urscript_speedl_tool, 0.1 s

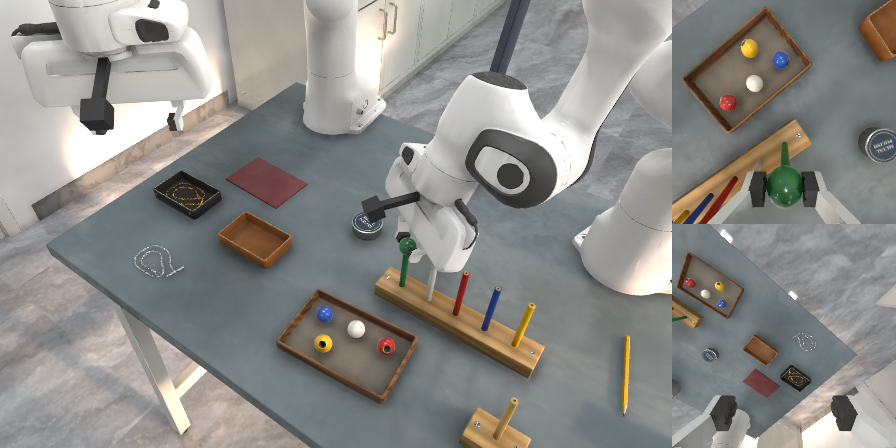R -245 358 546, 3 100 -3, -100 3 -6, 80. L 114 588 558, -32 94 -11, -33 0 94, 29. Camera 717, 0 70 72, 100 0 0

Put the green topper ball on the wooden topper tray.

speedl(in_tool([0.000, 0.000, 0.000, 0.00, 0.00, 0.00]), a=5) # right
rq_move(0) # right
speedl(in_tool([0.000, 0.000, 0.000, 0.00, 0.00, 0.00]), a=5) # left
rq_move(255) # left
